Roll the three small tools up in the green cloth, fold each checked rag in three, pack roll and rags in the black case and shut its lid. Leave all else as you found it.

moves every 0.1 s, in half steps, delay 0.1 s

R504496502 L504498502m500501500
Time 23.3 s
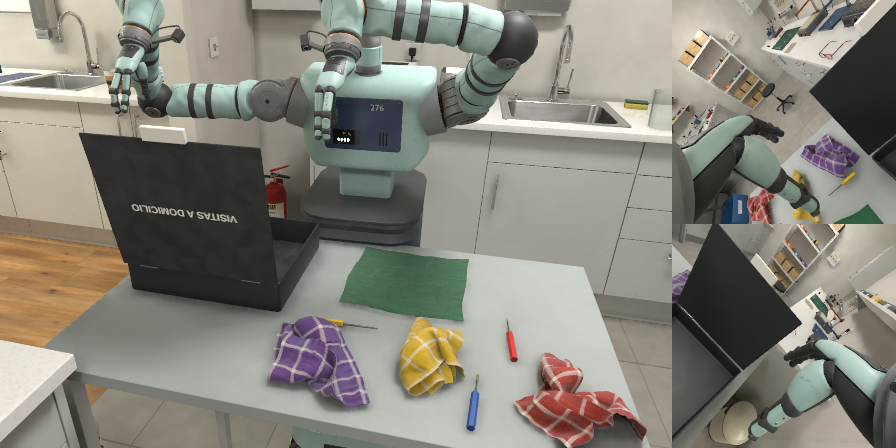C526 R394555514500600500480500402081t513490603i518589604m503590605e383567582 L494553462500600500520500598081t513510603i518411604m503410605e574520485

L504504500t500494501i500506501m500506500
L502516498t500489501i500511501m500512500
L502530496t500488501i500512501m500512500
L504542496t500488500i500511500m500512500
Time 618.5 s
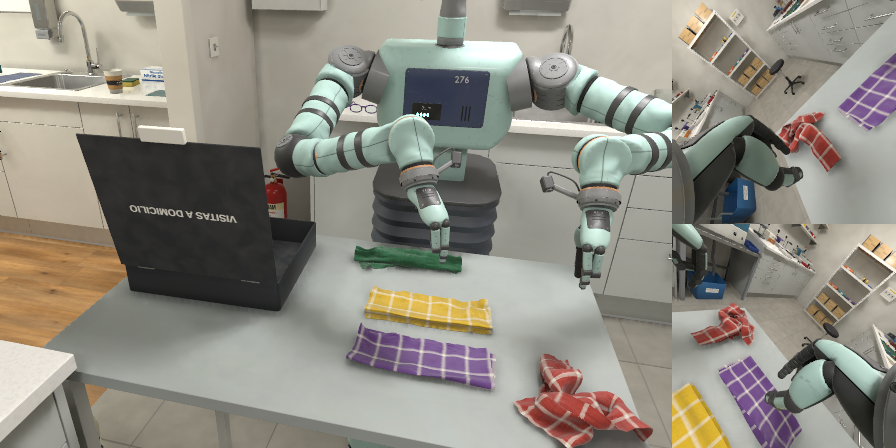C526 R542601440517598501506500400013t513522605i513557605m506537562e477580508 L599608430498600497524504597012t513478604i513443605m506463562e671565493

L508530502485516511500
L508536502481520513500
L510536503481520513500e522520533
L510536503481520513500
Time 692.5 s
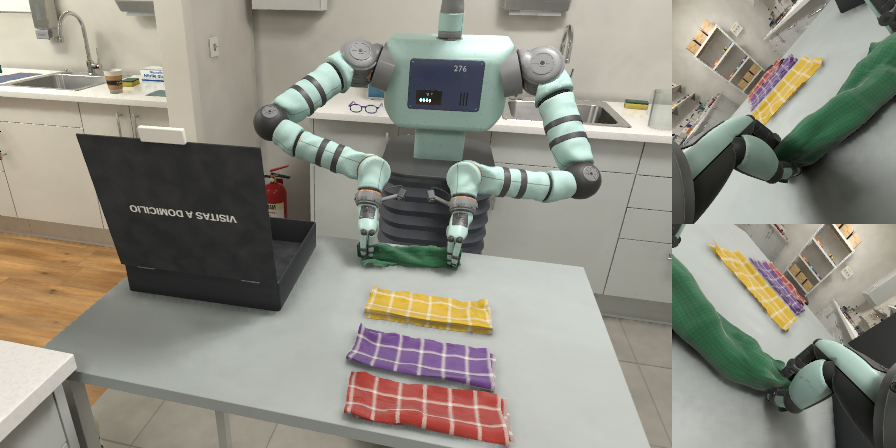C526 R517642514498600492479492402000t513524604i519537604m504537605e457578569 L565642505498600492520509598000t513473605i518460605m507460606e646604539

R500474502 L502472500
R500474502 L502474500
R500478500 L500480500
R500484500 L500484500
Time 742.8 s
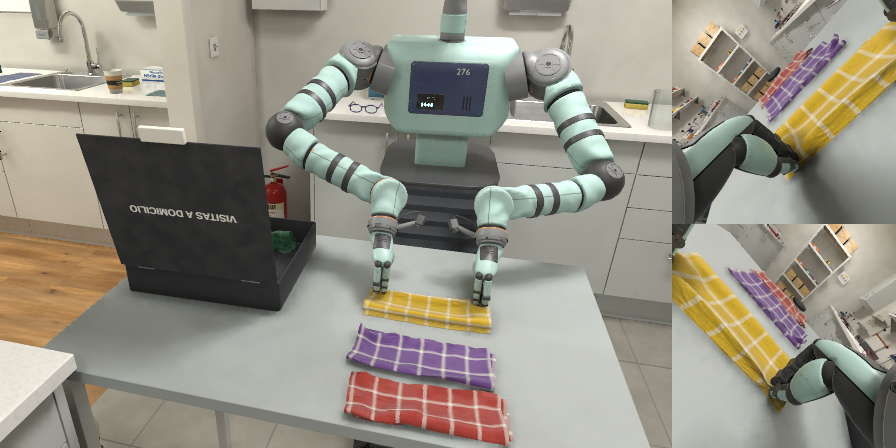C526 R522642476497599487479487403000t511530605i517541605m504541606e468576542 L570642465497599487521513597000t512468606i518458605m503459605e647597519

R500478502 L500478500
R500480500498500502500 L500480502498500502500
R498484500498500502500 L500484500
R500488500498500500500 L500488500498500500500e500492492
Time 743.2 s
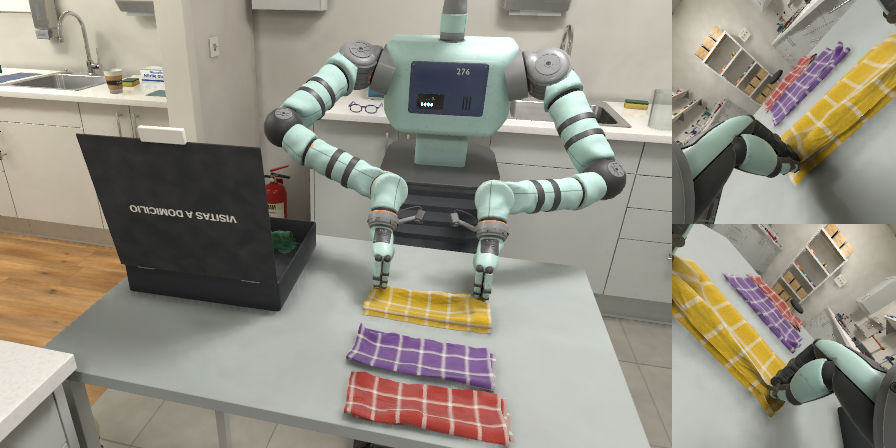C526 R522638475497599485479485403000t511530605i517541605m504541606e467573541 L570638465497599486521515597000t512468606i518458605m503459605e648596519

R500490500 L500490500
hold
hold
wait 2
R502500502 L500500502
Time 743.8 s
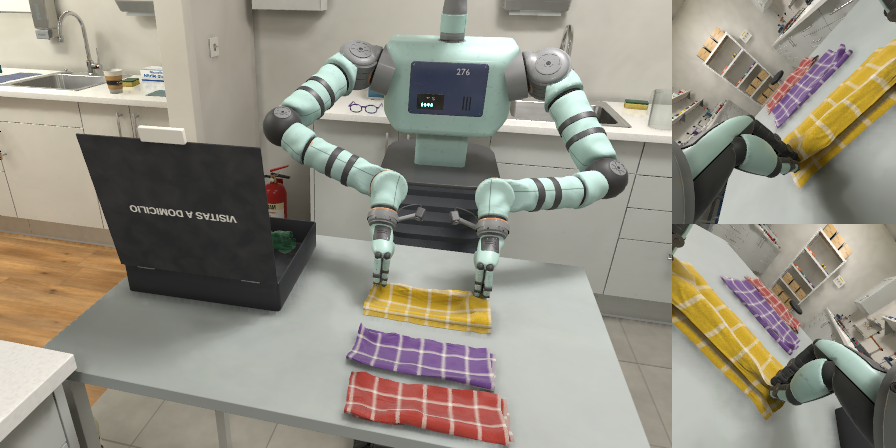C526 R522637475497599485479485403000t511530605i517541605m504541606e467573541 L570637465497599485521515597000t512468606i518458605m503459605e648595518

R500504502502500500500 L500504502502500500500
R500506502506500498500 L502506502506500498500
R500508500508500498500 L502508500508500498500
R500508500506500498500 L500508500506500498500
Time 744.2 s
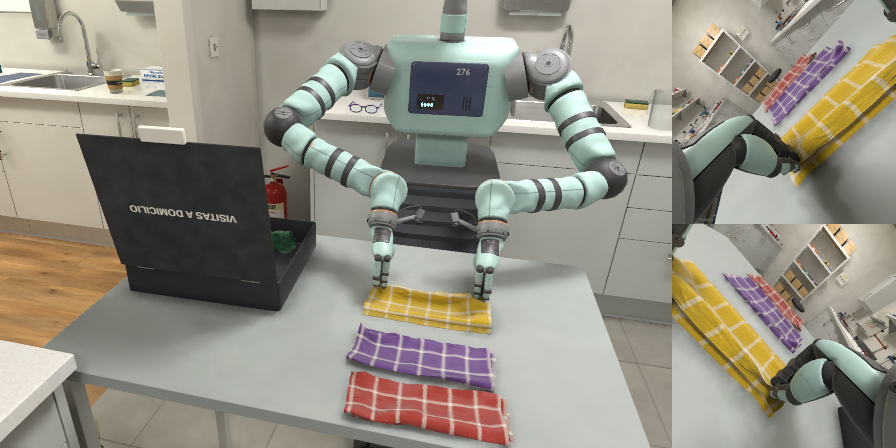C526 R522639475498599489479489403000t511530605i517541605m504541606e468573541 L570639465497599489521511597000t512468606i518458605m503459605e647595518

R500508500506500498500 L500508500506500498500
R500508500506500498500 L500508500506500498500
R500504500 L500504502
R500500502502500500500
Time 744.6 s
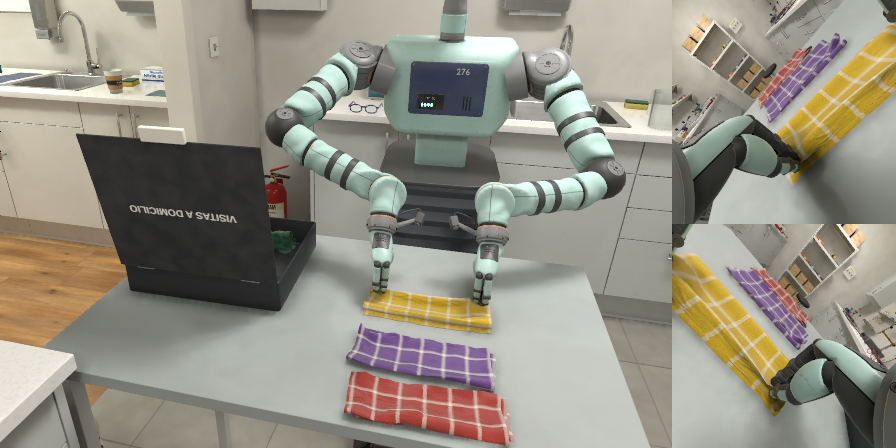C526 R522641475499600493479493403000t511530605i517541605m504541606e469574540 L570641464499600493521507597000t512468606i518458605m503459605e646595517

hold
hold
R502496502m500496498 Lm500503498
R502496504t502508498i501500500m500503500 Lt501492497i499501499m500497500
Rt502495499i501513501m500513500 Lt500506499i500486502m500487500
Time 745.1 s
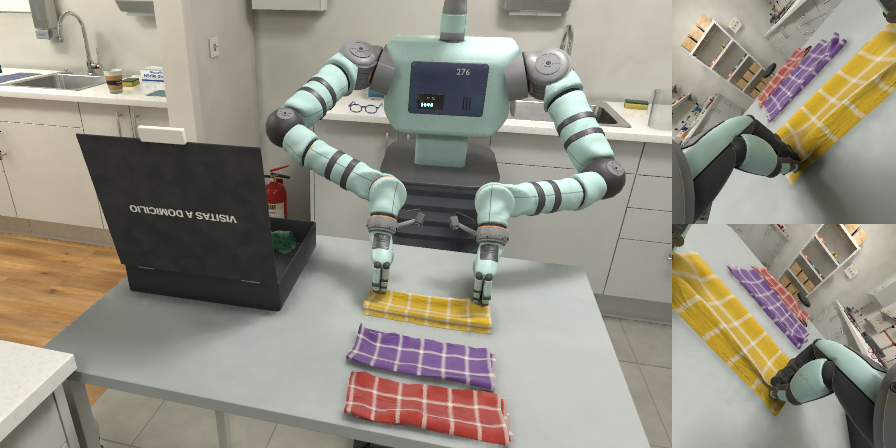C526 R522641475499600493479493402000t511530605i517541605m503542606e469574540 L570641464498600493521507597000t512468606i518458605m503459605e646595517

R500496504t502486499i500520501m500523501 Lt500516499i500480500m500479500
R502496504t501484499i500519500m500517499 L502496502t501518499i500479499
R502496504t500489500i500513499m500511499 Lt500512500i500487498m500489500
R500496504 L500496502
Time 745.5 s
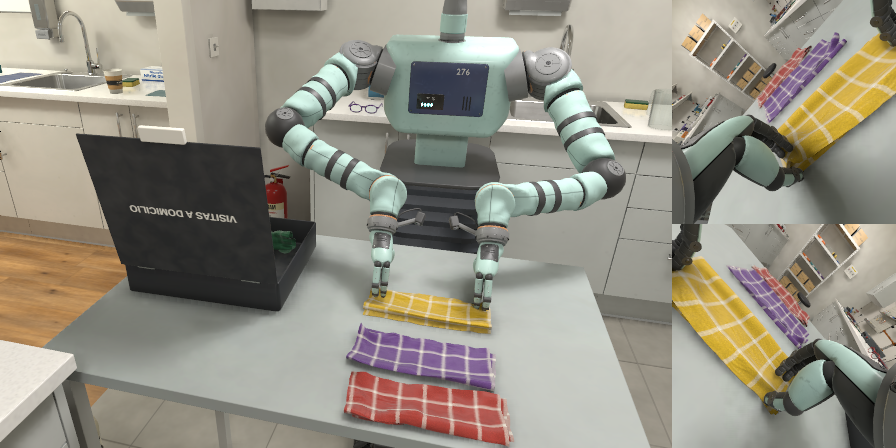C526 R522641476499600493479493402032t513517604i518561606m503562605e468574540 L570641464498600493521507597032t513483604i518438605m503438605e646595517

R500496504 L500494504
R500496504
R502496504
R502496504
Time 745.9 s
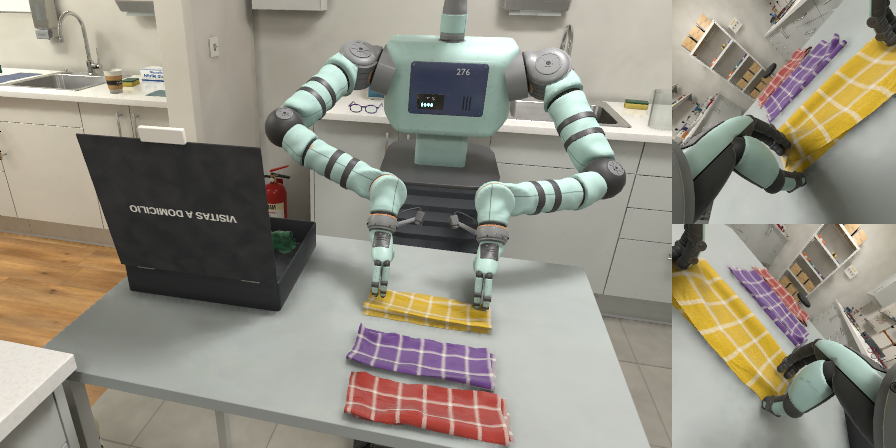C526 R522641476499600493479493402036t513515605i518564605m503564605e468574540 L570641465498600493521507597036t512485605i518436606m503437605e646595517

R502496504
R500496504
hold
hold
R502500502 L500500502
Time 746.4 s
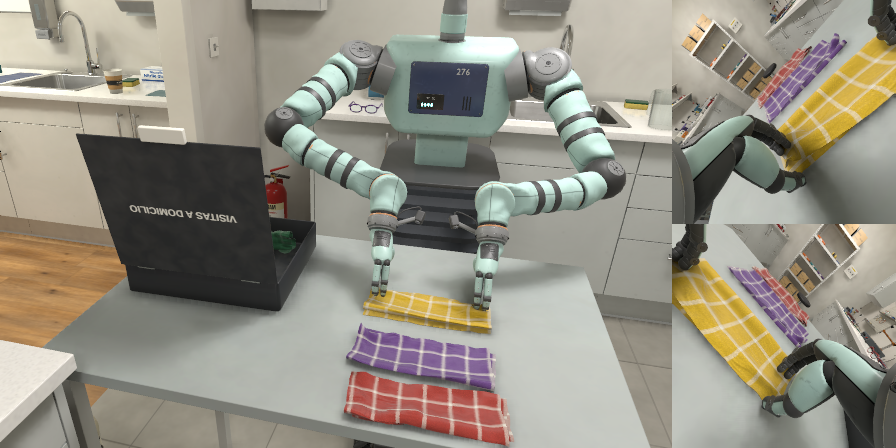C526 R522641476499600493479493402036t513515605i518564605m503564605e468574540 L570641465498600493521507597036t512485605i518436606m503437605e646595517

R502504504 L500504502
R502506504 L502506500
R502506504 L502506500
R502506504 L500506502
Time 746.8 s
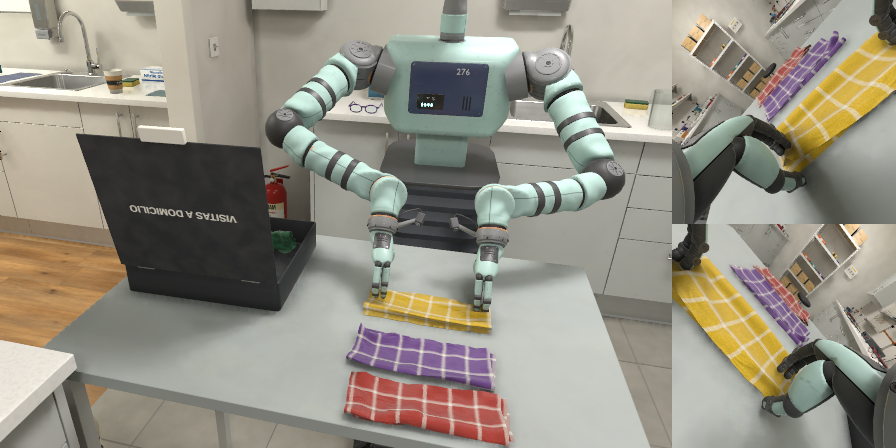C526 R523642477499600493479493402036t513515605i518564605m503564605e468575541 L571642464499600493521508597036t512485605i518436606m503437605e646595518

R502506502 L498504502
hold
hold
Rm500499500 L500500500
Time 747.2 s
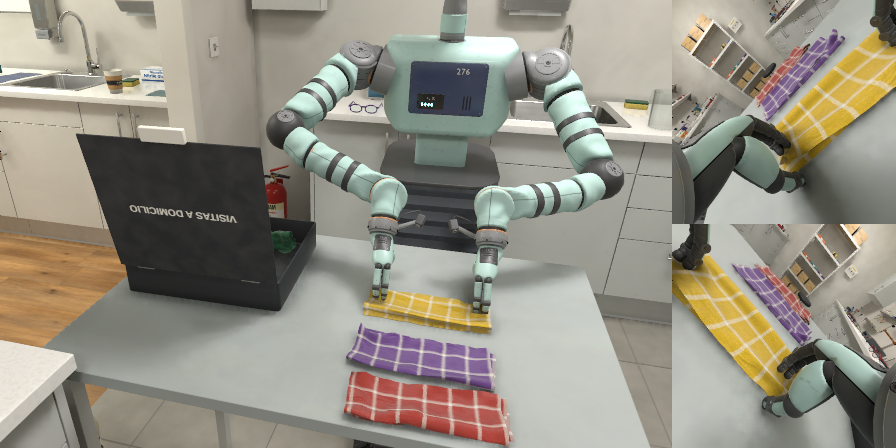C526 R523643477499600493479493402036t512515604i518564605m503564605e469575541 L570643464498600493521507597036t512485605i518436606m503437605e646595518

Lt501500500
Rt500503500i500497500m500498500 Lt501494500i500504500m500503500
R500500498t500505500i500495500m500495500 L500500500t501493500i500506500m500505500
R498500496 L500500496i500506500m500505500
R498500494t500505500i500495500m500495500 L500500494t500494500i500506500m500505500
R498500494t500505500i500495500m500495500 L498500496t500494500i500506500m500505500
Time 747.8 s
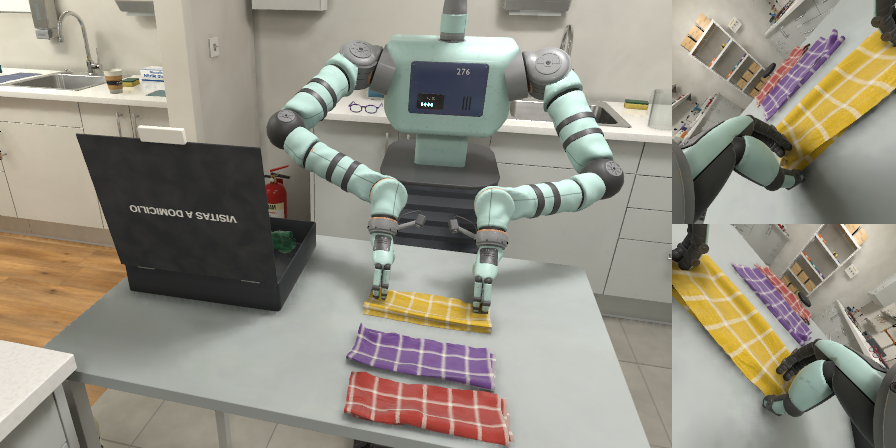C526 R523643476499600494479493402029t513518605i518559605m503559605e469575540 L570643464498600493521507597026t513480605i518442606m503442605e645595517

R498500494t500505500i500495500m500496500 L498500496t500494500i500506500m500505500
R498500492t500505500i500495500m500496500 L500500496500500500500t500494500i500506500m500505500
R498500492t500506500i500495500m500496500 L500500496t500493499i500506499m500505500
R498500494t500506500i500495500m500496501 L498500494t500493499i500507499m500505500
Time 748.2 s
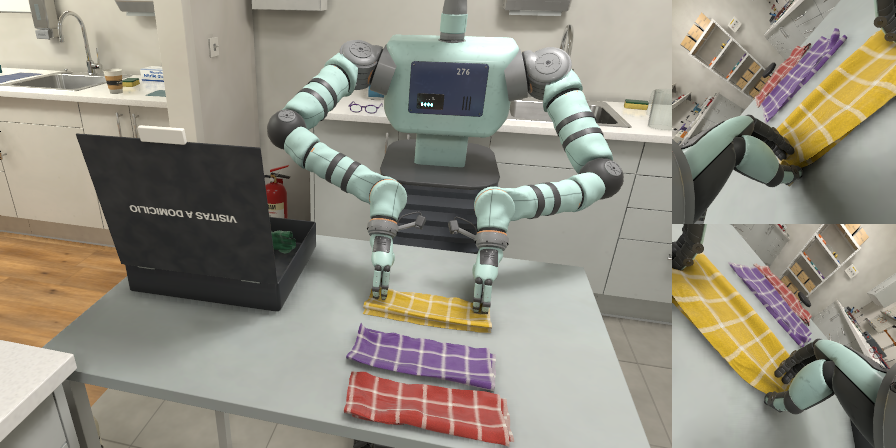C526 R523643475499600493479493402020t512521605i518553605m503554605e470575540 L570643463499600493521507597014t513475605i518449606m503447605e645595517

R496500494t500507500i500495500m500496501 L498500494t500493499i500506500m500505500
R496500494t500507499i500495500m500495500 L500500496m500505500
R498500496t500507499i500495500m500495500e504494494 L500500496t500495500i499506500m500505501
R498500496t500506500i500494500m500495500 L500500496t500499500i499506499m500505500
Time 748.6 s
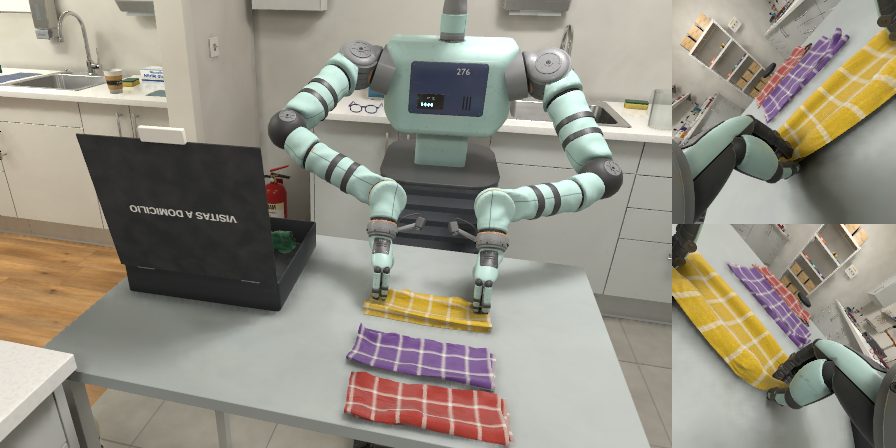C526 R522643473499600493479493402007t512528605i518547606m504548605e470574539 L570643461498600493521507597004t513471605i518455606m503453605e644595516

Rt500506500i500494499m500495500 Li500506498m500506499
Rt500502499i500494498m500495500 Li500506498m500506499
Ri499494498m500494500 Lm500506500
Rm500494500 Lt500491498i499502500m501500500
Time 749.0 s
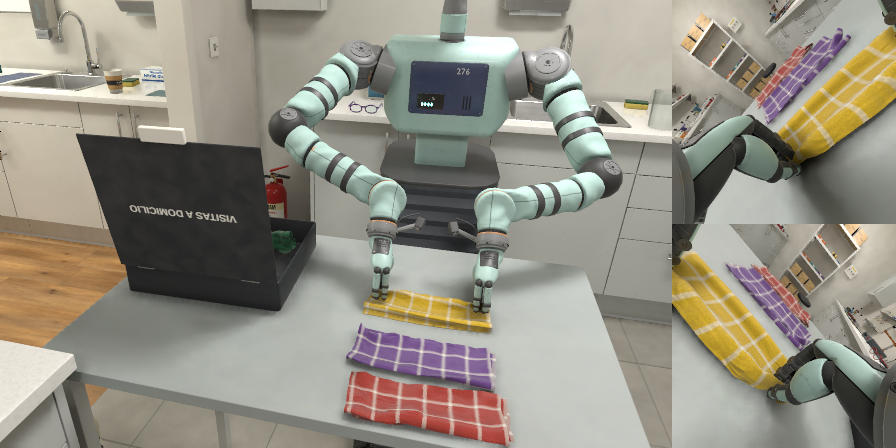C526 R522643472499600493479493402003t512528606i518542605m503544606e470574539 L570643461498600493521507597002t513473606i518459605m503459605e644594516

Rt500508498i499499500m500499499 Lt501485496i499505498m501501498
Rt501514497i499497499m500499498 Lt501480493i498509496m501503497
Rt502519494i499493497m501497497 Li499510496
Rt502519494i499491496 Lt502480493
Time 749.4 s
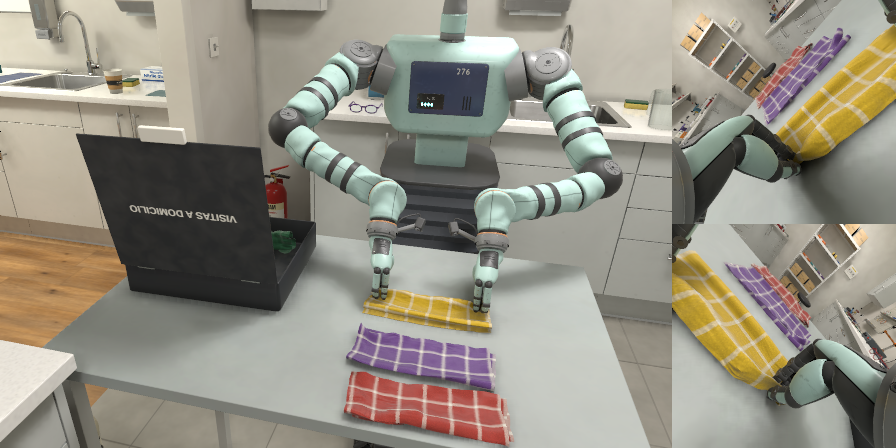C526 R522643472499600493479493402002t513528605i517542605m503543605e470574539 L570643461498600493521507597000t512472605i517460605m504459605e644594516

Rm500495498
Li497508496
hold
hold
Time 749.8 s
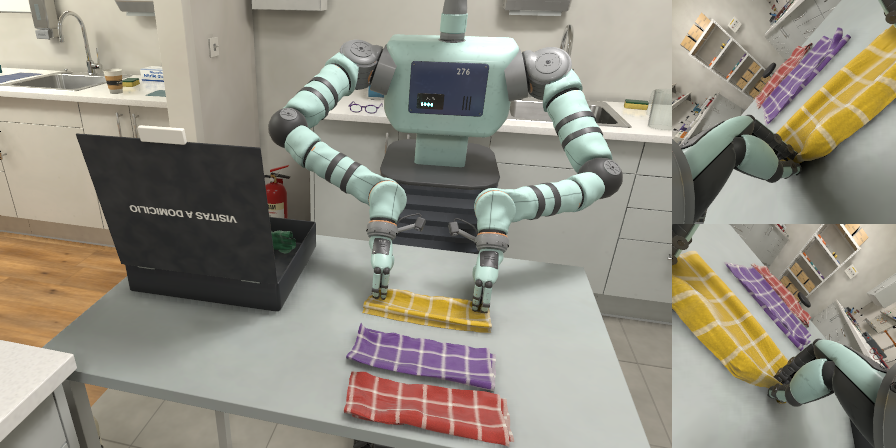C526 R522643472499600493479493402000t512529605i517542605m503543605e470574539 L570643461498600493521507597000t513471605i518459605m504459605e644594516

hold
Li500510496
hold
R498500500 L500498500
R498498500 L500496500
R498494500498500500500 L500492500m500505498
R498488500 L500488500498500500500
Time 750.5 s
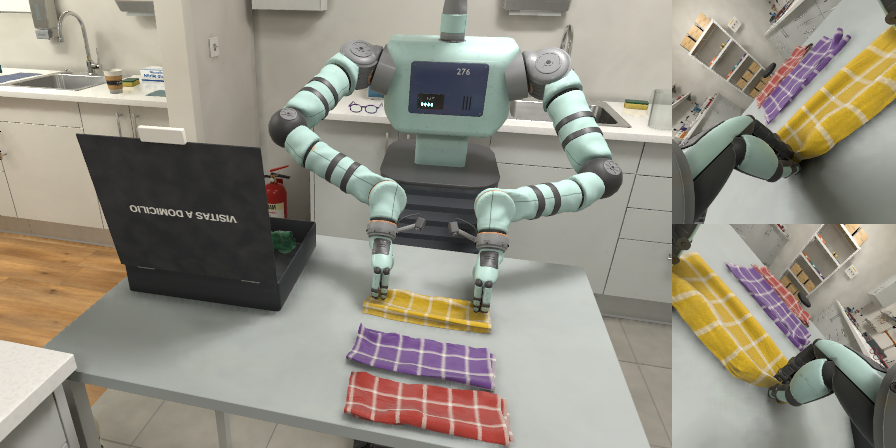C526 R522643472499600493479493402000t512530605i517542605m503543605e470574539 L570643461499600493521507597000t513471605i518459605m504458605e644594516

R498482500496500502500 L500484500496500500500
R500480500 L500480500496500502500
R500480500496500500500 L500478500496500502500
R500480500 L500480500
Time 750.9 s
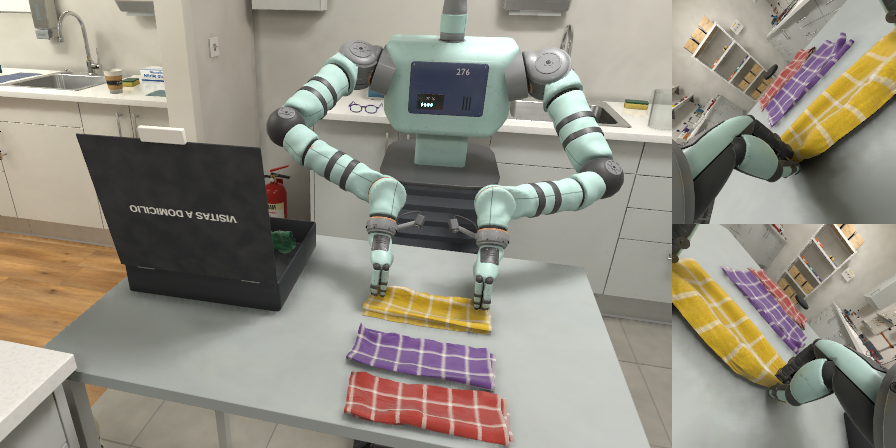C526 R522640471498600491479490403000t512530605i517543605m503543606e469572539 L569640460498600491521510597000t513471605i518459605m504459605e645594516

R500482500498500502500 L500482500498500500500
R498484500498500502500 L500484500496500500500
R500488500498500500500 L500488500
R500490500498500500500 L500490500
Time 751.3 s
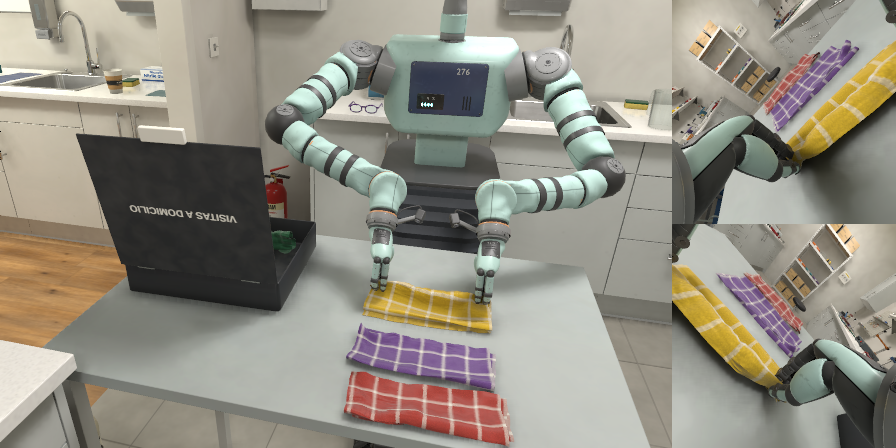C526 R521636471497599489479489403000t512530605i517543605m503543606e468571539 L569636460498599488521512597000t513471605i518459605m504459605e645593516

hold
hold
R500490500498500500500 L500490500498500502500e500492494
R500482498 L500482498496500502500
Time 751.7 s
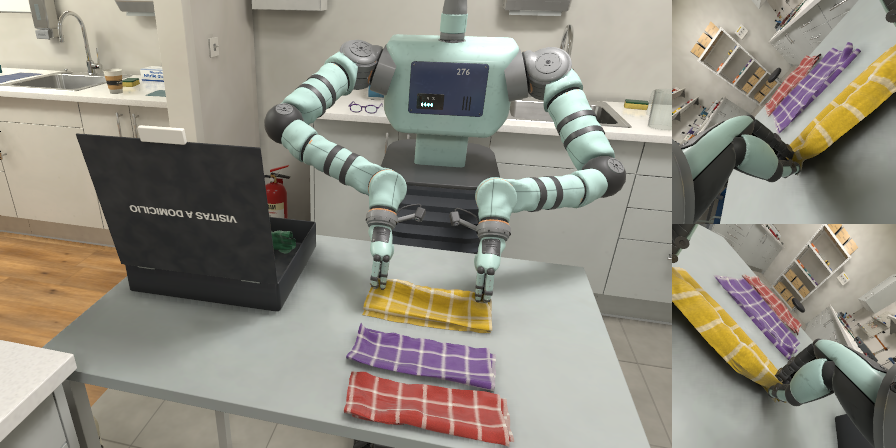C526 R521636471498599488479488403000t512530605i517543605m503543606e468571539 L569636459498599488521512597000t513471605i518459605m504459605e645592515

R498474496496500502500 L500474496496500502500
R498468494494500502500 L498468494494500502500
R498462492492500502500 L496462492492500502500
R496456492490500501500e494478496 L496456494492500502500
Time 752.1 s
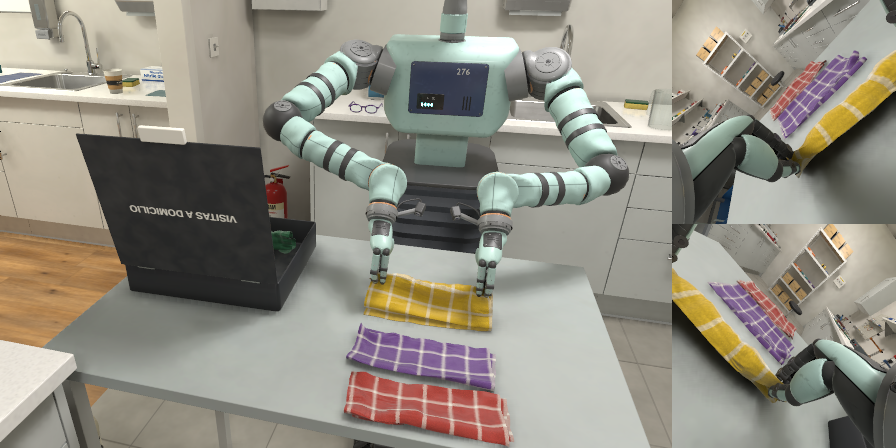C526 R521630469497599484479484403000t512530605i517543605m503543606e467568539 L569630458496599484521517596000t513471605i518459605m504459605e646591514

R494452496490500501500m501495497 L496454498492500502500
R496452500490500503500 L496452500490500501500
R496452506490500503500 L496450506490500501500
R495452510492500502500 L495452510490500501500e500488494
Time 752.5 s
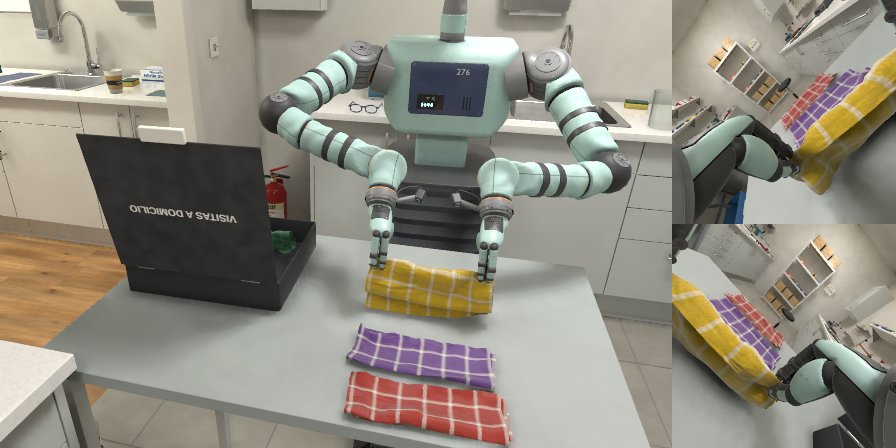C526 R520620468495597477480476405000t512530605i517543606m503543605e464564540 L568620457495597477521523595000t513471605i518459605m504459605e646589513

R495452510492500502500 L495452510490500503500e500488492
R493452510490500503500 L495454510490500501500e498492494
R496460508492500502500 L495460510492500502500
R498466506494500502500 L496464508494500502500
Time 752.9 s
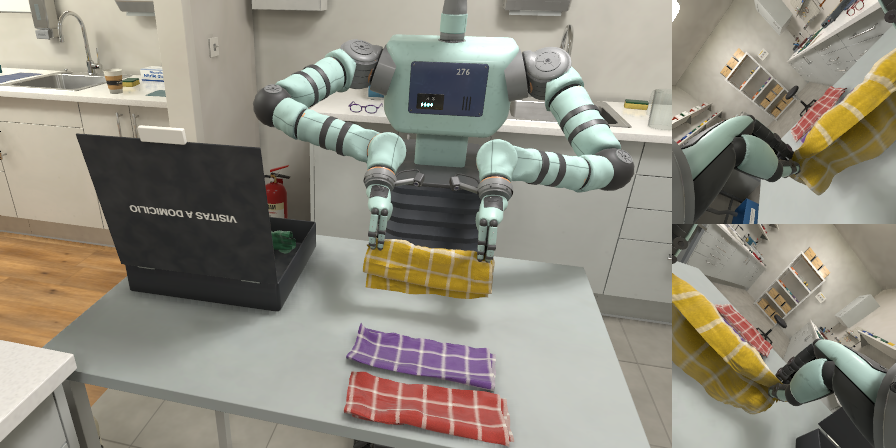C526 R518610469494595470480469407000t512530605i517543606m503543605e461560541 L566610458494595470520531593000t513471605i518459605m504459605e646587512

R500474506494500502500 L498472506494500502500
R498480506 L500480506
hold
L500494502
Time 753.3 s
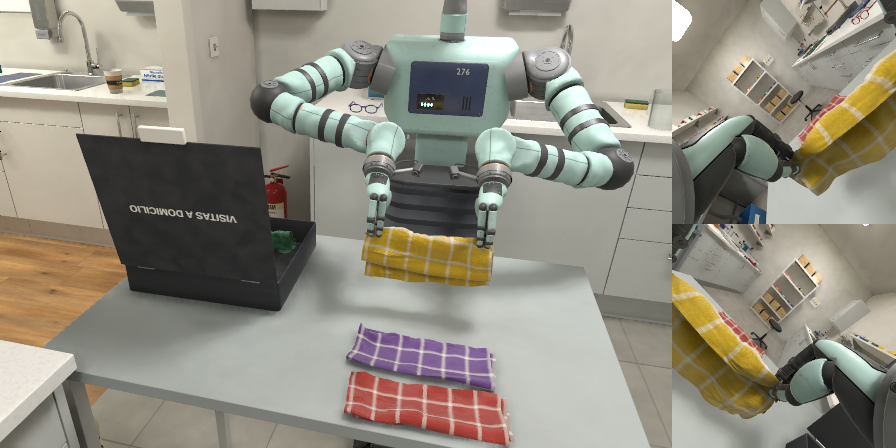C526 R518605470493594467480466408000t512530605i517543606m503543605e460559542 L566605459493594467520534592000t513471605i518459605m504458605e646587511

hold
R502496502
hold
hold
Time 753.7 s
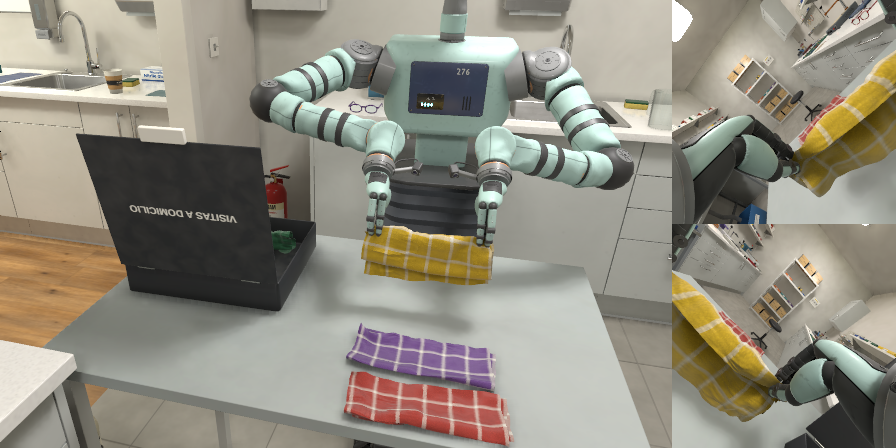C526 R518605470493594467480466408000t512530605i517543606m503543605e460559542 L566605459493594467520534592000t513471605i518459605m504458605e646587511

hold
hold
hold
hold
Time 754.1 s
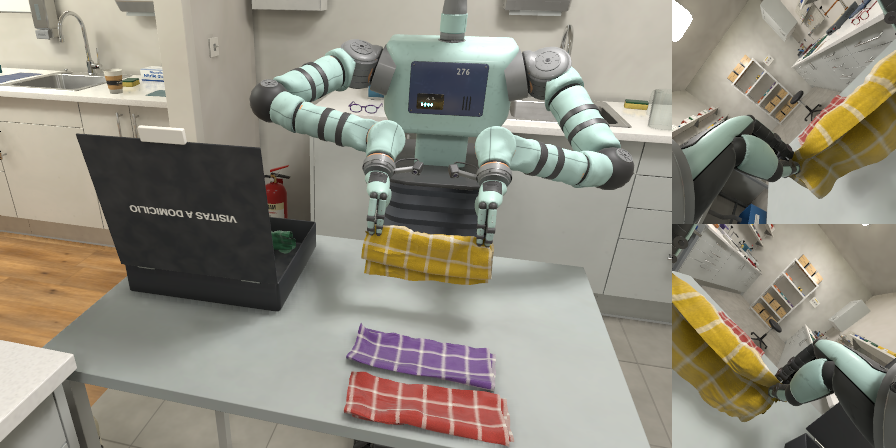C526 R518605470493594467480466408000t512530605i517543606m503543605e460559542 L566605459493594467520534592000t513471605i518459605m504458605e646587511

hold
hold
R496492504498500500500 L496494504498500500500
R490488505 L490488505
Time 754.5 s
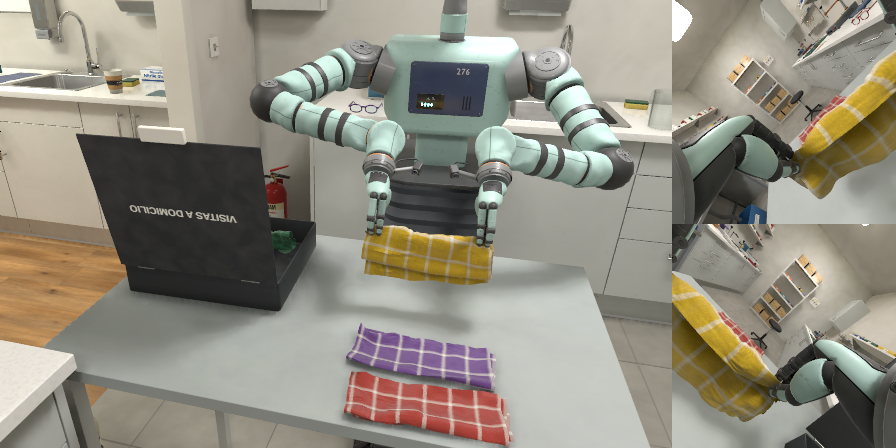C526 R518605470493594467481466408000t512530605i517543606m503543605e460559542 L566605459493594467520534592000t513471605i518459605m504458605e645587511

R484484505498500502500 L484484507498500500500
R480480507496500502500 L482480507496500502500
R480480507e485482511 L480478507
R480480507498500500500 L480478507498500500500
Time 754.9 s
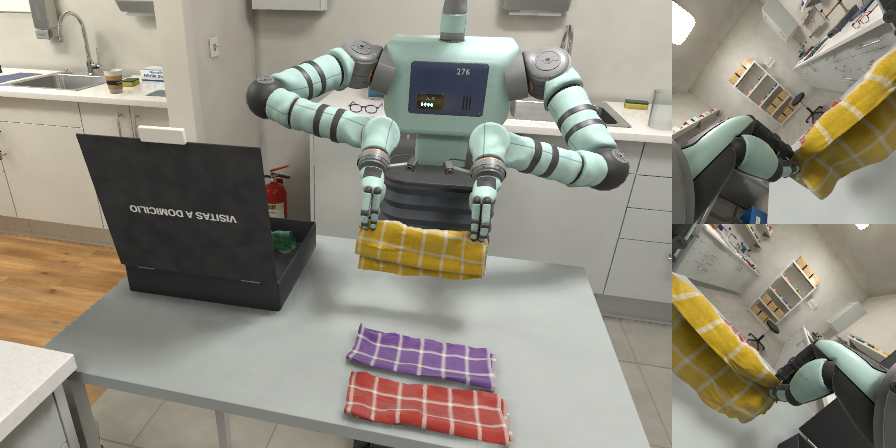C526 R514601471492593465481464409000t512530605i517543606m503543605e457556545 L562601460492593465520536591000t513471605i518459605m504458605e641587510

R486482507 L484482505498500500500
R490486505498502500500 L490488505
L496492504498500500500
R500496502
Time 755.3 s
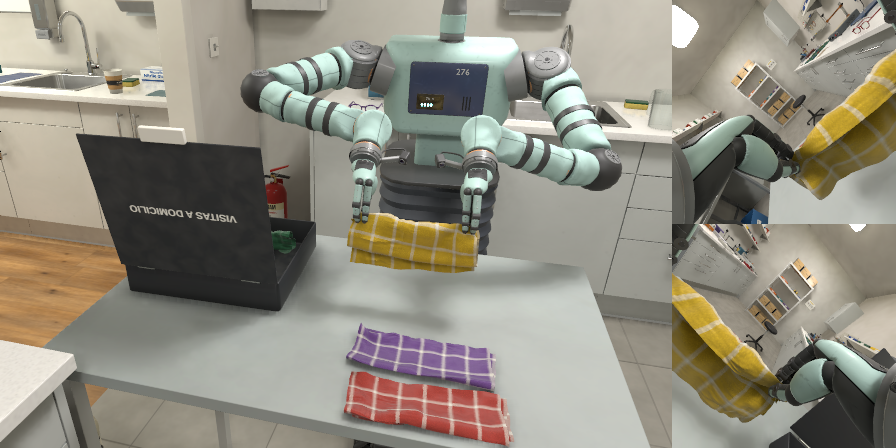C526 R510599472492593463480463409000t512530605i517543606m503543605e455554547 L558599461492593464520537591000t513471605i518459605m504458605e638587509

hold
L502498502
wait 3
L504496502
hold
